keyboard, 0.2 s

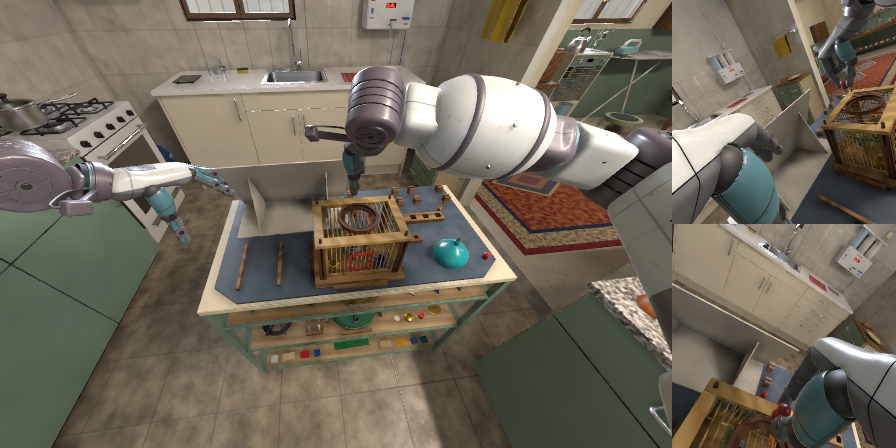R 47 343 475, 2 100 0, 6 0 100, 3, tips 22 42 153, 24 75 154, 9 55 79. L -297 349 377, 25 96 14, -46 25 -85, 119, tips 21 14 152, 30 -129 154, 5 -130 155. Base. Head -14 46. Camera 628, 0 72 70, 100 0 0

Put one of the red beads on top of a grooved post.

R> a45 r1 w12 x3
